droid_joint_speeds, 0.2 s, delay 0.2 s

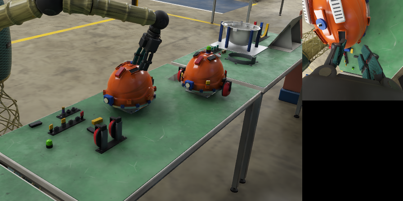R joints 116 18 42 54 -40 -96 -16, 908 -217 269, -34 -1 -94, 55 -81 -19, 45. Torso joints 587. Base. Camera 949 -1878 875, 1 90 -43, 100 1 5

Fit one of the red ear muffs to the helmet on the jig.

[0.32, 0.36, -0.42, 0.66, -0.16, 0.73, 1.06, 0.59, -0.005, 0.000, 0.000, 0.00]
